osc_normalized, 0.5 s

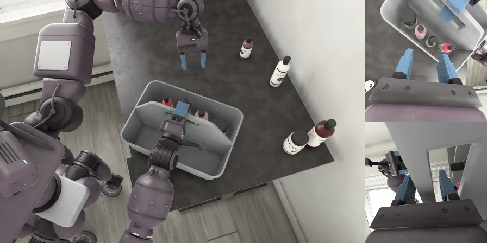R 566 412 214, -3 100 1, 0 1 -100, 50. L 549 553 286, 26 -48 -84, -89 -47 -1, 52. Camera 732 36 1020, -17 38 -91, 93 37 -2

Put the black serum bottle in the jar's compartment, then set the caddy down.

[0.003, -0.186, 0.003, -0.003, 0.003, -0.001, -0.07, 0.001, -0.001, 0.000, 0.000, 0.000, 0.000, -0.10]
